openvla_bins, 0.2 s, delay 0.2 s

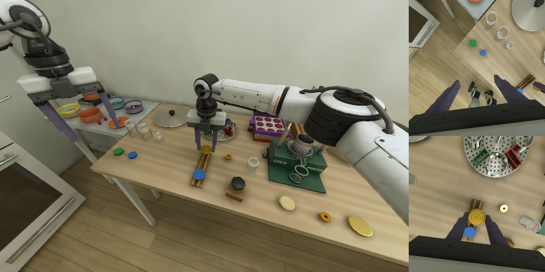R 8 48 570, 0 75 66, 99 11 -12, 51. L -332 -20 418, 0 75 66, 82 -38 43, 103. Base. Head 0 41. Camera 499, 0 -75 -66

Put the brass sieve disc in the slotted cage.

158 110 112 127 139 137 93 128 128 128 128 128 128 204 128 128 128 128 128
